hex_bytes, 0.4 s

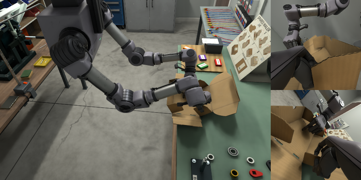R 303 757 676, 36 93 -3, 26 -7 96, 0, tips 13 37 108, 21 49 111, 5 44 64, -12 42 56, -27 39 52. L 249 807 822, -11 95 -31, 11 32 94, 0, tips 21 -44 81, 21 -50 126, 5 -44 74, -11 -40 66, -27 -38 60. Base. Camera 1660, -4 67 74, 100 5 0

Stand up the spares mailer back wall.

9BA7C983480B6EB7E6FFF8008008008007F67F28008008007FE8107FA7FC80F7F1800800800800800800FFF800800800800800800800800800800800800800800800800800800
